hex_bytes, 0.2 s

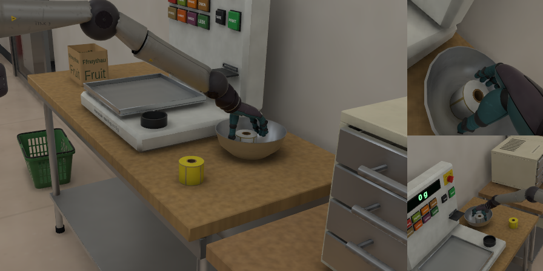R 141 563 1385, 10 99 8, 79 -13 59, 95, tips 15 -8 124, 22 102 125, 4 102 126, -13 98 122, -28 95 107. Camera 1474, 1 38 93, 100 -2 0

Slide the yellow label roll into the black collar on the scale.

7FB7FF7F68008008000177FF8158088017FA8068007E88018008008007FF80C7F5
